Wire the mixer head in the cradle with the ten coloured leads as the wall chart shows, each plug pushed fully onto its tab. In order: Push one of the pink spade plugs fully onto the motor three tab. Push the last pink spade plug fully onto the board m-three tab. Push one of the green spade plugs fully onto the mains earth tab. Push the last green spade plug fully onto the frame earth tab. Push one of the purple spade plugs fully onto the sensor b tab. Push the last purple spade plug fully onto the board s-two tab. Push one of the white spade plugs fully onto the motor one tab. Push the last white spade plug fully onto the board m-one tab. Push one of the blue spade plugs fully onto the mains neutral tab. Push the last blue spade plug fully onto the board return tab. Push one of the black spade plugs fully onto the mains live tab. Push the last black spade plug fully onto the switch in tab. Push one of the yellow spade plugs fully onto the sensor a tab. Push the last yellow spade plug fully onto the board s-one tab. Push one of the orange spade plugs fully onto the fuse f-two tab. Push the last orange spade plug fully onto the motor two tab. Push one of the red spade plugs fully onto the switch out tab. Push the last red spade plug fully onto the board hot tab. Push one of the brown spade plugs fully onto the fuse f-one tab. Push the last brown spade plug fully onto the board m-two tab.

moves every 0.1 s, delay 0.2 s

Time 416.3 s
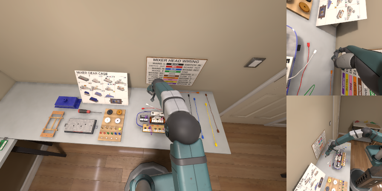C558 R527687370543590502436529571000t533578594i529610621m506540564e532585276 E582558

Rt487425522i491496502m501501506
Rt485436507i492497501m500503507
Rt489461497
Rt494482496m500502503
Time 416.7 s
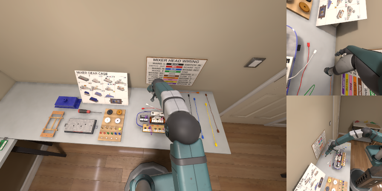C558 R527687370543590502436529571044t524516627i519607623m506541570e532585276 E582558

hold
R500500499500501500500t499508501i499495502
R499504499500505502500t500515500i500488502
R498509500501510505500t500514499
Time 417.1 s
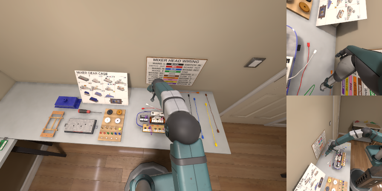C558 R527687370543590502436529571071t515488623i515605624m506544574e532585276 E582558

R498515500501516508500t500510494i500488496
R497519499502521511500t500510488i500490491
R496522499503525513500t500511485i500488484
R496524499503526515500t501512488i501489486
